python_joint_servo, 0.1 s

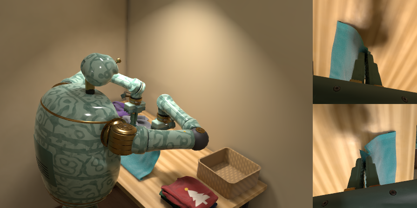R joints 88 27 -81 109 130 -121 33, 413 -77 181, -7 0 -100, -100 -1 7, 6. L joints 103 41 -98 114 128 -104 15, 420 157 181, -7 1 -100, 100 -1 -7, 4. Torso joints 318. Base. Camera -548 -1109 1041, 60 68 -42, 76 -64 6
right.servo_j([1.544, 0.463, -1.408, 1.906, 2.262, -2.118, 0.581])
right.gripper.move(0.006)
left.servo_j([1.798, 0.707, -1.707, 1.996, 2.229, -1.807, 0.264])
left.gripper.move(0.004)
torso.move(0.318)
base.move(0.000, 0.000, 0.000)

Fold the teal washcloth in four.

right.servo_j([1.490, 0.444, -1.388, 1.804, 2.201, -2.113, 0.485])
right.gripper.move(0.007)
left.servo_j([1.742, 0.673, -1.700, 1.882, 2.194, -1.799, 0.184])
left.gripper.move(0.000)
